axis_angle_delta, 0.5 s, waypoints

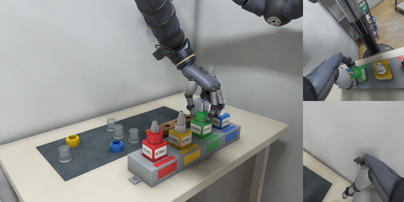R 681 -190 314, 0 0 -100, 100 0 0, 96, tips 15 -12 123, 21 106 124, 4 106 125, -13 107 122, -28 104 102. L 389 -47 101, 0 0 -100, 96 29 0, 29, tips 15 -24 124, 23 -67 125, 6 -69 125, -10 -43 56, -22 -42 51. Camera 20 504 374, 67 -66 -34, -70 -72 0

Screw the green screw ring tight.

right position: 0.0 0.0 0.0
left position: 0.0 0.0 -0.1; rotation: 0.16 0.71 0.68 0.5; gripper: 1.4; thumb: 0.0 -0.7 -0.1; index: 0.0 0.3 0.0; middle: 0.0 0.4 -0.1; ring: 0.0 0.0 0.0; little: 0.1 0.1 0.0
